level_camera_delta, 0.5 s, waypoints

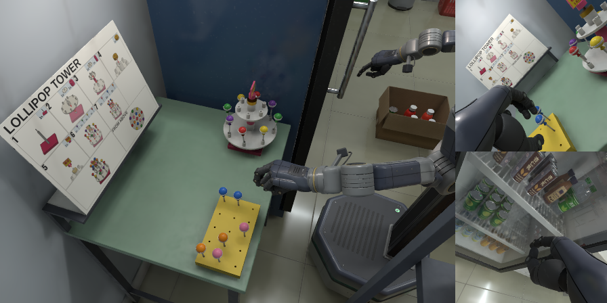R 581 797 1021, 11 98 18, -85 0 53, 0, tips 33 78 95, 29 110 122, 6 40 64, -10 37 59, -22 38 55. L 100 715 459, -44 90 6, 80 42 -43, 33, tips 15 -23 124, 24 -71 125, 6 -71 125, -10 -40 66, -21 -39 59. Base. Camera 1652, -1 78 63, 100 1 0

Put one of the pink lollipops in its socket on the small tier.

R500500500t500500500i499499500m500500500r500500500l500500500 L447529409509455508499t500500500r500500500l500500500 B500500500
